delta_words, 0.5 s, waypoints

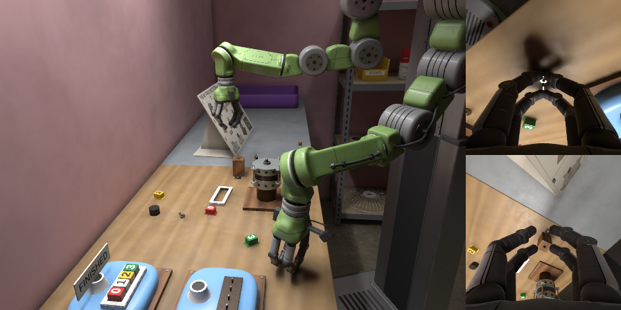R -32 388 1286, 0 100 0, 92 0 38, 20, tips 18 -18 146, 18 18 147, -18 18 146, -18 -18 146. L 107 545 669, -9 99 7, -63 0 -78, 0, tips 18 6 145, 18 -6 146, -18 -4 145, -18 5 145. Base. Camera 563, -1 37 93, 100 4 0

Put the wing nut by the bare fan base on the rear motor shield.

R right 0 open 1t500500500i500500500m500500500r500500500 L right 2 up 32 away 32 tipaway 1 ccw 19 tipright 1t500460466i500553442m500550444r500450446 B500500500
